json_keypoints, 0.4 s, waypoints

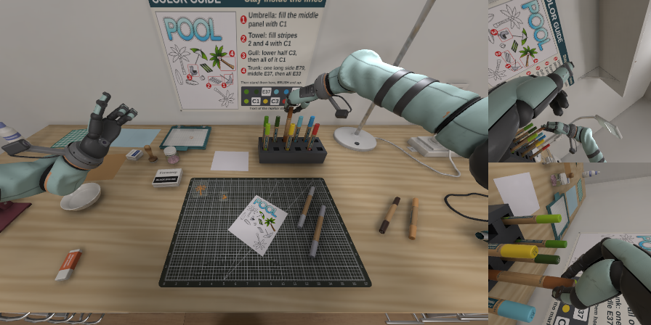R 792 -157 178, 60 1 -80, 8 99 7, 3, tips 14 28 104, 13 52 106, 6 37 56. L 565 240 270, -23 -86 46, -97 18 -15, 0, tips 55 -80 67, 19 -57 83, 5 -59 87. Base. Head 0 23. Camera 276 1 430, 72 0 -69, 0 -100 0
{"right": {"points": [719.5, -158.5, 274.3, 790.6, -168.8, 177.5, 792.5, -145.6, 179.2], "thumb": [13.6, 28.4, 104.5], "index": [13.2, 52.0, 106.1], "middle": [5.6, 36.7, 55.7]}, "left": {"points": [592.5, 343.5, 215.6, 554.9, 242.2, 268.8, 574.4, 238.6, 271.8], "thumb": [54.5, -79.9, 66.7], "index": [19.1, -57.5, 82.6], "middle": [4.5, -59.5, 87.0]}, "base": [0.0, 0.0, 0.000], "head": [0.001, 0.400]}

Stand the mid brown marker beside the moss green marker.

{"right": {"points": [719.7, -159.0, 244.9, 789.9, -167.6, 147.5, 791.5, -147.7, 149.0], "thumb": [14.3, 34.0, 103.2], "index": [14.0, 45.7, 104.1], "middle": [5.6, 37.3, 55.4]}, "left": {"points": [592.4, 343.3, 215.7, 555.0, 242.0, 268.8, 574.4, 238.4, 271.8], "thumb": [54.3, -79.9, 66.8], "index": [18.9, -58.1, 82.7], "middle": [4.5, -59.8, 87.4]}, "base": [0.1, 0.0, 0.000]}
